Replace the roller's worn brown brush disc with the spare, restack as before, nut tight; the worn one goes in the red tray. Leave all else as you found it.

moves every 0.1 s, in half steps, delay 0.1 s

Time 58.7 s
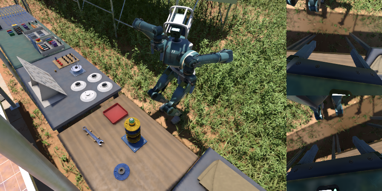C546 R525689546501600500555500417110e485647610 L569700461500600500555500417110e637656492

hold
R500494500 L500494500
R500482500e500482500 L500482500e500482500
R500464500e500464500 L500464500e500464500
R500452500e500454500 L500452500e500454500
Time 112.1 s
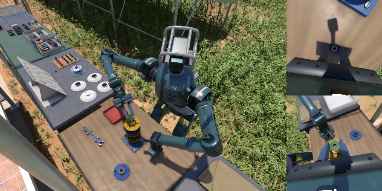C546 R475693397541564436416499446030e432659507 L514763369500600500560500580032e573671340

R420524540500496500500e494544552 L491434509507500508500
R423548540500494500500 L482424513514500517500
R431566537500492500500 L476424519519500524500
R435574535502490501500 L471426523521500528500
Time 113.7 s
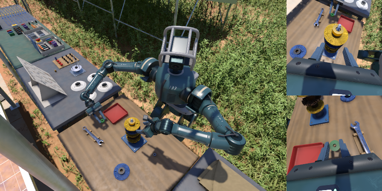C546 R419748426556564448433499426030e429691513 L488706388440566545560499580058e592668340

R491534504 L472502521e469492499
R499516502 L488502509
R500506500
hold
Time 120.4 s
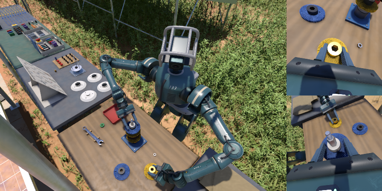C546 R479718395541564436416500446057e429667499 L507760345438564546560500580042e605694342

R500500500500500500460
R500500500500500500460
R500500500500500500460
hold
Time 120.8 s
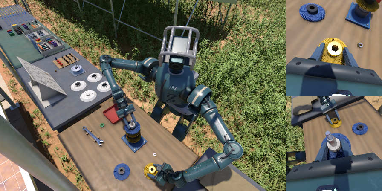C546 R479718395542564436416500446040e429667499 L507761345439564546560500580059e605694342

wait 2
R500488500
R500470500
R500446500
R500426500
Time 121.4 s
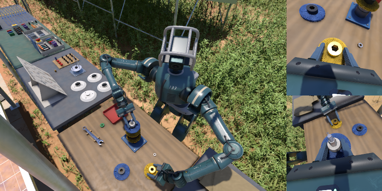C546 R479712395541565436416500446040e429665500 L507761345439564546560500580059e605694342

R500416500
R498414499e510470508
R491424495e508474502
R483440490e505482498 L500498500
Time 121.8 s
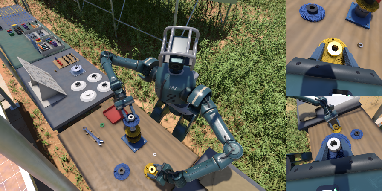C546 R478695395541565436416500446040e431659502 L507761345439564546560500580059e605694342

R460466478 L501490498
R439490466 L504476497
R420518458498504499500 L505456498
R412538456498510499500 L505440503
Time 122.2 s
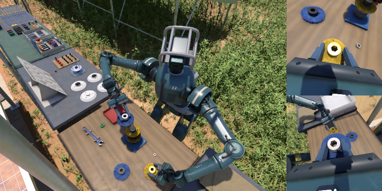C546 R469691390542564436416500446040e431660499 L507757344439565545560500580059e606693342

R411556458500516500500 L500436521
R415566459502518501500 L490442543
R419572460500520500500e496526475 L480446564503502499500
R419574460499522502500 L472446578
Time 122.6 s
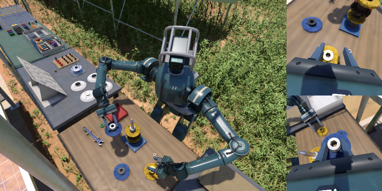C546 R448705379533564431410501457040e429669493 L505743352439564546560500580059e610688343

R423576462499522502500 L470448582
R425580465500522500500 L471446585e483476493
R430586466500524500500 L471446585e476474494
R436588467499526502500 L470448582e468472491
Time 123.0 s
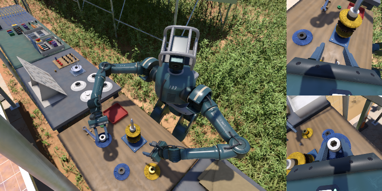C546 R434720372524564427405501470040e429674488 L500732368439564546560500580059e608684342

R441594470499526502500 L465456583
R445594472499526502500 L457464581
R455590475500522500500 L450478573
R467582481500518500500 L451492560
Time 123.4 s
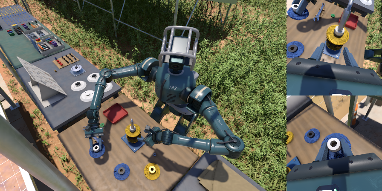C546 R422740365509564424401500488040e430683480 L491724385439564546560500580059e599678340

R481562489500512500500 L461500540
R491540495 L474504522502500501500
R498516499 L488502509
hold
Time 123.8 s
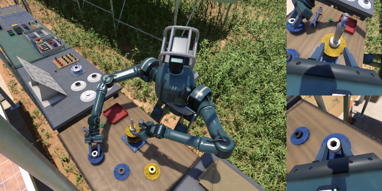C546 R418752363504565424400501495040e431691475 L483724393439564546560500580059e586675339

R500500500
hold
L500502500
R500506500 L494506506
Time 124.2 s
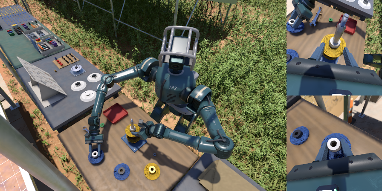C546 R418752363504565424400500495040e432691475 L483724393438564546560500580059e586675339

R502516501 L487510511
R500524500499500502500 L477518517e465492501
R500526500 L471522523
R500522500 L475518520
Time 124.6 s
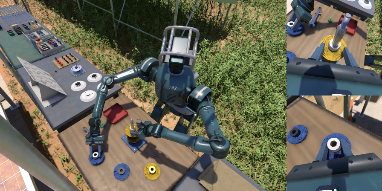C546 R419756363504564424400500495040e432693474 L480727395439564546560500580059e581675339

R500518500 L482514515499500497500
R500508500
L497502501500500500500
R502504501
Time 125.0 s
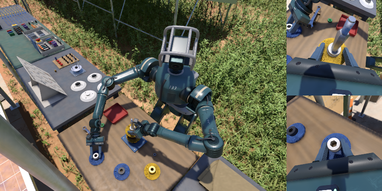C546 R418758363504564423400500495040e432696474 L476729398439565546560500580059e575674339

R502504501501500498518 L500500500500500500460
L500500500500500500460
R500504500500500500500 L500500500500502500460
L500500500500500500460
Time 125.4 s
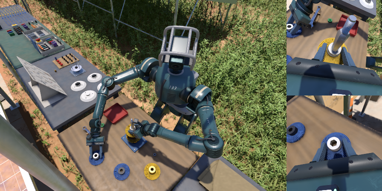C546 R419759363504564424400500495055e432696474 L476729398439565546560500580043e575674339

L500500500500500500490
L499500502500500500490
L500500500500500500490
hold
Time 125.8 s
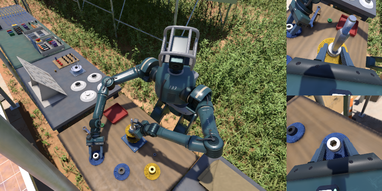C546 R419759363504564423400500495058e433696474 L476729398439565546560500580040e575674339

hold
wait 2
L500486500
L500470500
L500446500
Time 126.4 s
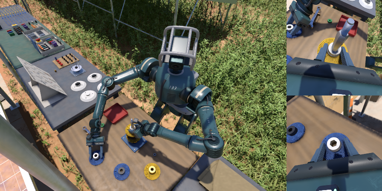C546 R419759363504564423400500495058e433696474 L476726398439564546560500580040e575673339

L500428500
L500414500
L500412500e510466506
L499414502e507462508
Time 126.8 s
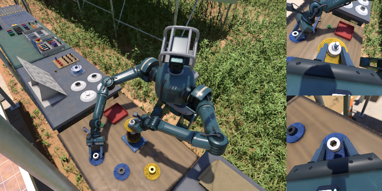C546 R419759363504564423400500495058e433696474 L476711398439565546560500580040e577669340

R500498500 L502416501
R501488503 L510426499
R502474505 L521440491
R502454513 L544468479
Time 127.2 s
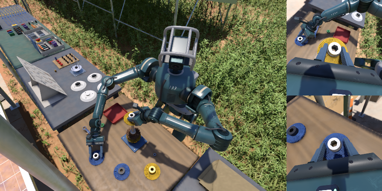C546 R419756364504564423400500495058e432694475 L478693397439565546560500580040e581662341

R509440521500498500500e487444527 L566492468
R529444534500490500500 L584514460500502500500
R549458548500484500500 L592532458500504500500
R563468563501480498500 L592546458500506500500
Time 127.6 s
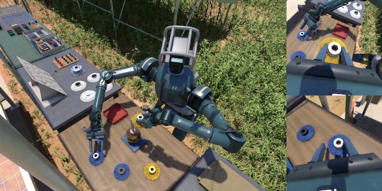C546 R424745371508564424401500489058e429684483 L495695389439564547561500579040e600669341

R574470569501478498500 L588554457500506500500
R579472572500476500500 L584562460500506500500
R581472573500474500500 L580568462498506499500
R581472573500474500500 L575576464498506499500
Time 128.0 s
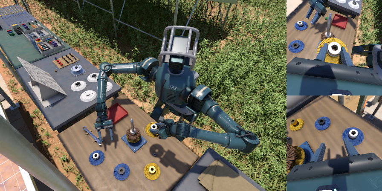C546 R440739386521564426404500472058e427679499 L514708381441564549564500577040e621680348

R581472573500474500500e504486562 L568584469500506500500
R580470574501476498500 L559592473500506500500
R579472572501476498500 L549596474498504499500
R577476559500476500500 L542600478498504499500
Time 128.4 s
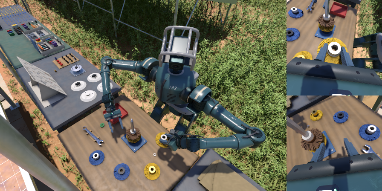C546 R455733401532564430409500458058e428677509 L526724376443564552567500574040e631684355

R574482539500480500500 L538602480498504499500
R569492508500484500500 L533598482498504499500
R560500483501490498500 L526588487498504499500
R542506473501494498500e494484449 L516566493
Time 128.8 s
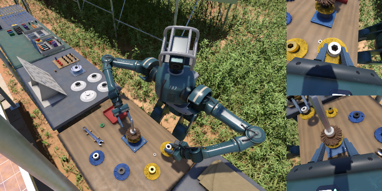C546 R470730406541564435415499447058e429676514 L534745372445564553570500572040e634685357

R524506477e496486461 L506540497
R510502487 L501518498
hold
L500500500
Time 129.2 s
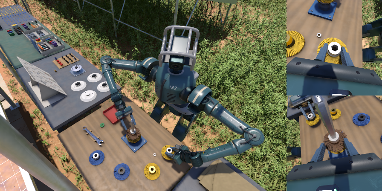C546 R475731402542564436416500445058e428674506 L535753372446564554570500571040e632686356

R500500500
R501502498 L500502500
R504506493 L500508500
R508510486 L500516500
R514516476 L502524501
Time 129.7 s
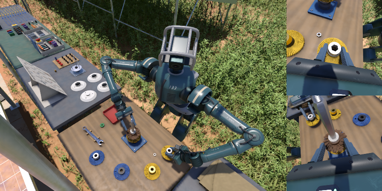C546 R475732402542564436416500445058e428674505 L535754372446565554570500571040e632686356

R518522469 L502530501
R517520473 L500526500
R512514479499500502500 L500518500
R506506490 L500508500
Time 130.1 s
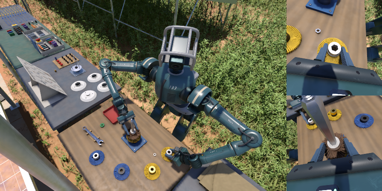C546 R479736395542564436416500445058e428673495 L536760372445564554570500571040e630687354

L500508500500500500500
hold
R500500500500500500460 L500508500498500499518
R500500500500500500460
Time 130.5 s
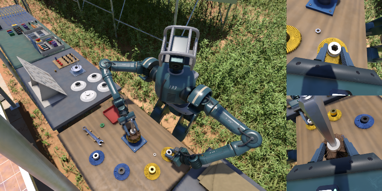C546 R479736395542564436416500445058e428673495 L536760372446564554570499571045e630687354

R500500500500500500460
R500498500500500500460
R500500500500500500460 L500502500500500500500
hold
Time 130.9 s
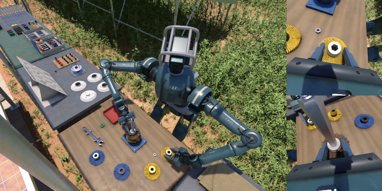C546 R479736395542564436416500445040e428673495 L536760372446564554570500571058e630687354

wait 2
R498488499 L503492499
R498472499 L505478496
R500448500500502500500 L504456493
R500430500 L499444490500498500500
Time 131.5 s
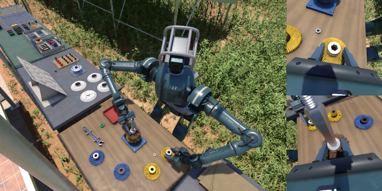C546 R479733395542564436416500445040e428671496 L536757371446564554570499571058e632686355

R500418500 L479454484500494500500
R500416500 L455472477500490500500
R501418498 L430490470500486500500
R501416498e509470509 L410498464502482501500
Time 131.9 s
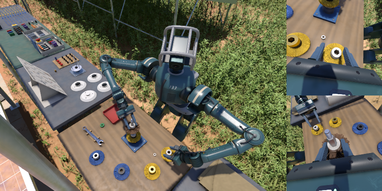C546 R479717395541564436416500446040e429666499 L532749368443564551567500574058e631686355

R500416500e510470508 L401502461502480501500
R500418500e509470509 L399502460500478500500
R495424504 L400502458497478501500
R491436511 L402502459499478502500
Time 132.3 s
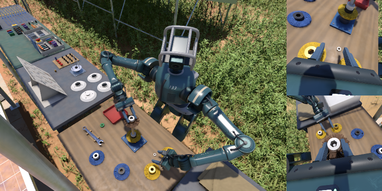C546 R479697395541564436416500446040e431659502 L509749359436564542554499584058e612688344

R481458530 L399502460500478500500e416502474
R470484550 L397504459500478500500e410494477
R458512568 L400502458500478500500
R453532577 L404502458500478500500
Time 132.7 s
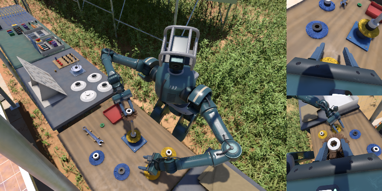C546 R475690401541564435416500446040e432660509 L490750351431564533543500591058e598689340

R455554573 L411502462498480499500
R459572566 L422504468497482501500
R461580561 L445502476499488502500
R461580561 L468502484500492500500
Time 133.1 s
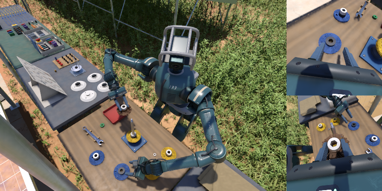C546 R464703418541564435416500446040e435674531 L469751342426564521528500596058e579689338

R461580561 L486500492
R461580561 L495500497
R461580561
R462580559
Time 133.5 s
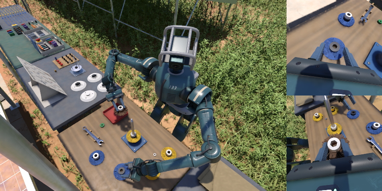C546 R456720431541564435416499446040e441682543 L466751341426564520526500597058e576688339

R461580561
R464578560
R466572557
R468564549
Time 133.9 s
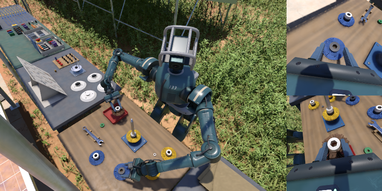C546 R448735443541564435416500446040e446684550 L466751341426564520526500597058e577688339

R476546535500498500500
R486528522
R494514510
hold
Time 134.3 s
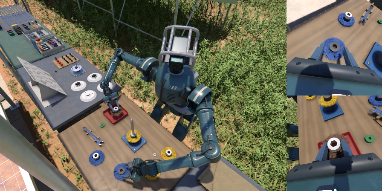C546 R443746451542564436416500445040e448685552 L466751341426564520526500597058e577688339

hold
hold
hold
R497506501 L494506506
R496516503 L486514513
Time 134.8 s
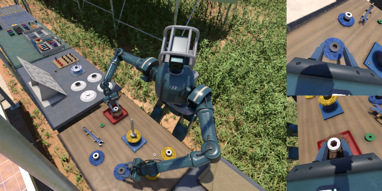C546 R443747451542564436416499445040e448685552 L465751341426564520526500597058e576689339

R493530505501500498500 L476532514
R489540508 L474542510
R490538506 L476540510
R493532505 L484526505500498500460
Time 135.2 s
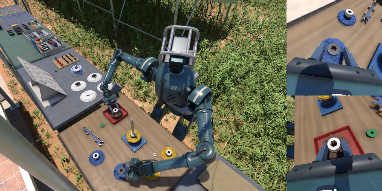C546 R441753452542564436416500445040e446686550 L461758344426565520526500597058e571692340

R496522503 L493514501500498500460
R499516502500500500518 L499506502500500500460
L500500500500500500460
R500502500 L501500498500500500490
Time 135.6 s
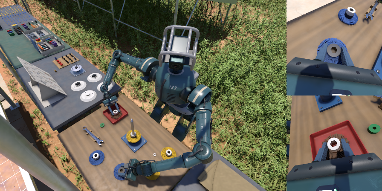C546 R440758453542564436416500445047e445686549 L459760344426564520525500597041e569694340

L501500498500500500490
L500500500500500500490
hold
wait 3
L500486500
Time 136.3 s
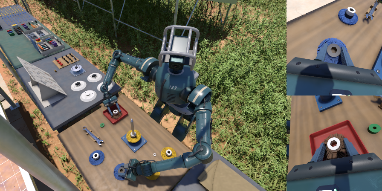C546 R440758453542564436416500445058e445687548 L459760344426564519525500597041e569694340

L502470501
L506446506500504500500
L511426513500508500500
L523414529500516500500
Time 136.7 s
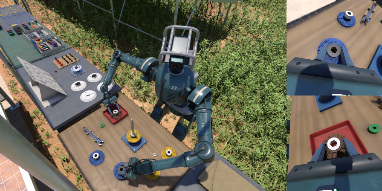C546 R440758453542564436416500445058e445687548 L460752345426564521527500596041e571688339

Re499500502 L536410543500524500500e540458495
L542412551500530500500e541466496
L547412556500532500500e538470498
Re498498499 L548414557502532501500e536472502
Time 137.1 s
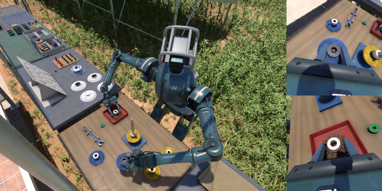C546 R440758453542564436416500445058e445686548 L466735352430565531541500591041e578682338

L547414556502532501500
L547412556500532500500
L547416556500532500500
L548412554500532500500
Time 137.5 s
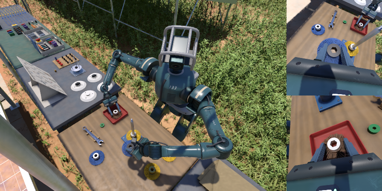C546 R440758453542564436416500445058e445686548 L478715365440565548563500578041e586674339

L548414554500532500500
L543422549500530500500
L538434542502524501500e504476505
L527452529502518501500
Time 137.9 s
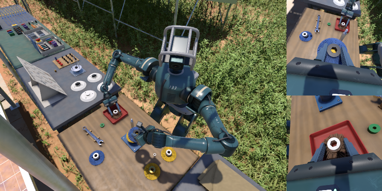C546 R440758453542564436416500445058e445686548 L487697376452565559578501562041e589670340

L517470519500512500500
L507486508
hold
hold
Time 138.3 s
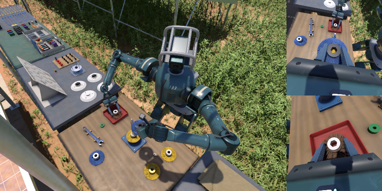C546 R440758453542564436416500445058e445686548 L490692380456564563582500557041e589668340

hold
R500494500500494500500 L492500510
R500486500502488501500 L485502523
R500482500502486501500 L470502545
